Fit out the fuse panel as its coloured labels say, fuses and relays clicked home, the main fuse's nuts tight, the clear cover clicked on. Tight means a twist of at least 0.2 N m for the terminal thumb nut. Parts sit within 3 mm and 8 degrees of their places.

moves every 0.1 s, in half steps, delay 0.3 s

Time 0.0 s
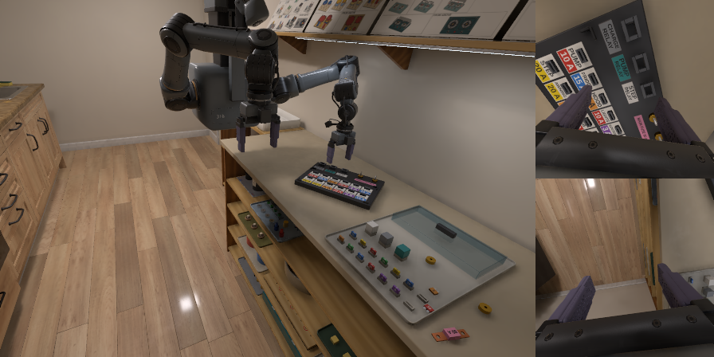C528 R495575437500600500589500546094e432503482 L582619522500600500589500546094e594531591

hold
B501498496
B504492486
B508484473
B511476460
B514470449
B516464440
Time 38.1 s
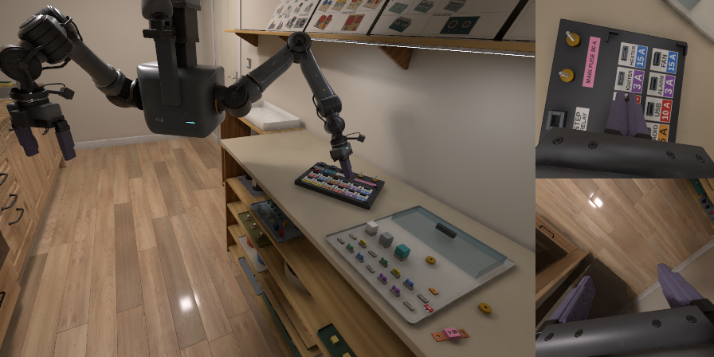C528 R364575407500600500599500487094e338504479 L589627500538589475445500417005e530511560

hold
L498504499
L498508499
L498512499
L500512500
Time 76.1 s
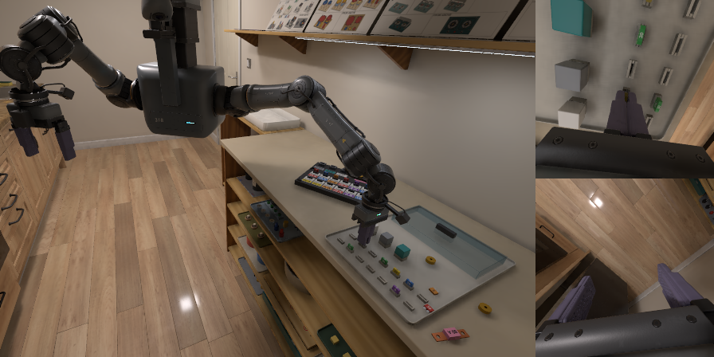C528 R364574407500600500599500487094e338504479 L578634410500600500412500453005e532539471

L478476580502488501500
L477482584502490501500
L476488581502490501500e540494595
L476492579502490501500
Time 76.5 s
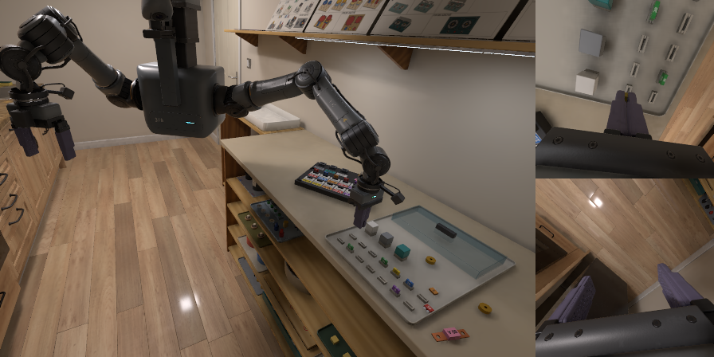C528 R365575407500600500599500487094e338504479 L575626423501600499416500446005e539530487

L477494577502490501500
L477494577502490501500
L478494580502490501500
L475494590500488500500
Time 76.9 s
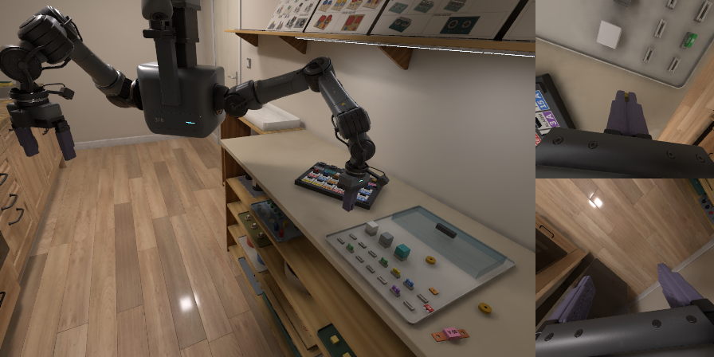C528 R365575407500600500599500487094e338504479 L570624440500600499420500440005e547528507

L473496601500486500500
L469500606502486501500
L470500604502486501500
L471500602502486501500
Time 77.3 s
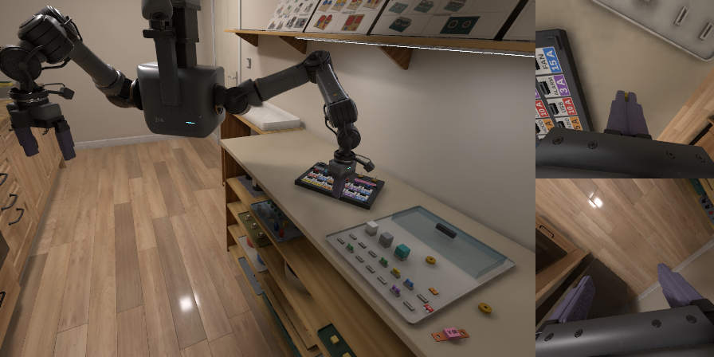C528 R365575407500600500599500487094e338504479 L564623460501600499426500433005e546522526

L471504602500486503500
L470506604499486502500
L473508601500486500500
L474510592500488500500
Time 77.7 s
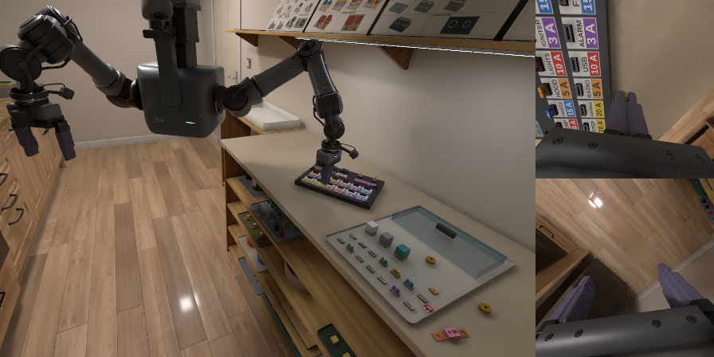C528 R365574407500600500599500487094e338504479 L558623483500600500434500425005e539515545

L478514580502488501500
L483518559502488501500
L489518536500490500500
L496510517
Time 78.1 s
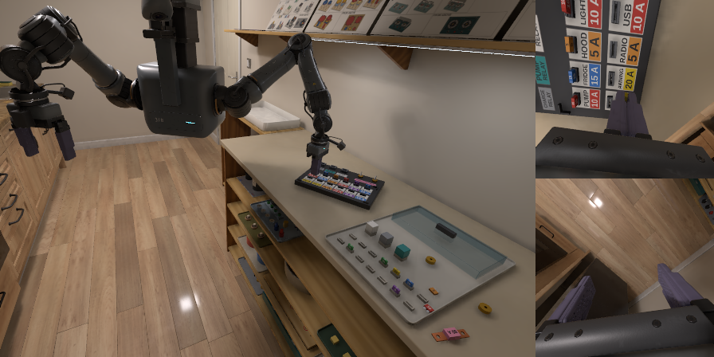C528 R365575407500600500599500487094e338504479 L552626503500600500442500419005e530511560

L499502504
L500500500
hold
L500502500
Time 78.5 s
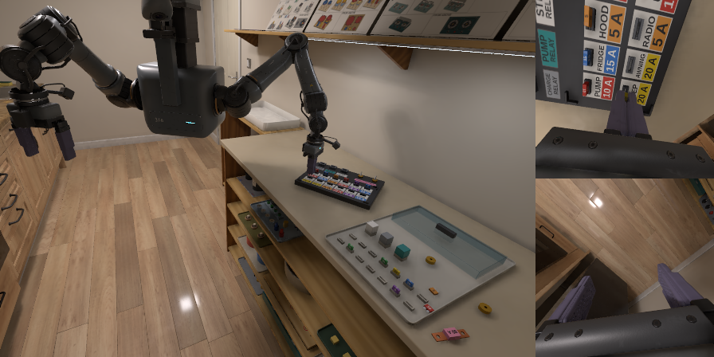C528 R365575407500600500599500487094e338504479 L550628508500600500445500416005e529512563

L502506501
L502510501
L501510498
L500512497
L500514500
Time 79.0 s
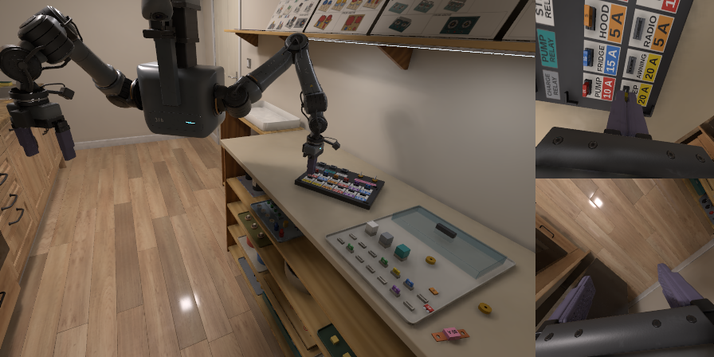C528 R365575407500600500599500487094e338504479 L550630508500600500445500416005e529512563

L499516502
L499520502
L499522502
L500520500
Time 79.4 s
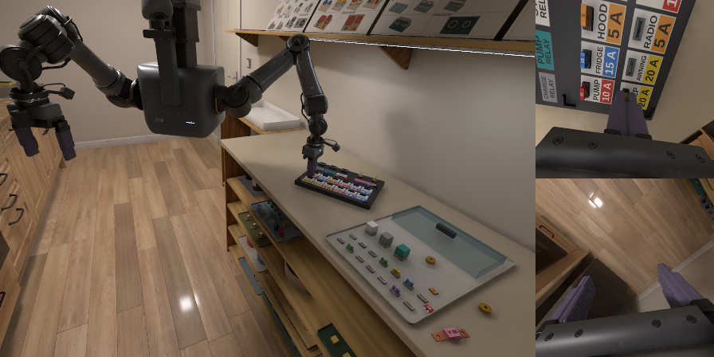C528 R365574407500600500599500487094e338504479 L551631508500600500445500416005e530513562

hold
hold
L500508500
L500502500500500500518
hold
